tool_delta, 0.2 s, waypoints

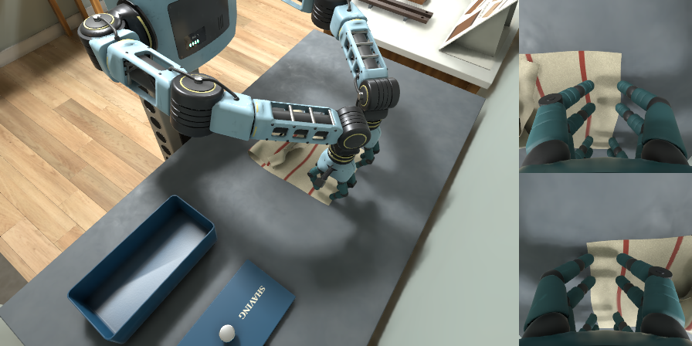R 185 693 426, -1 100 0, -78 0 62, 30, tips 18 -23 131, 19 23 131, -19 23 131, -19 -23 131. L 263 690 522, 1 100 0, 82 0 -57, 30, tips 18 23 131, 19 -23 131, -19 -23 131, -19 23 131. Base. Camera 718, 1 83 56, 100 -1 0

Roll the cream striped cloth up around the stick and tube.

R500502512500500500499t500500500i500500500m500500500r500501500 L501497515501500498499t500500500i500500500m500500500r500499500 B500500500
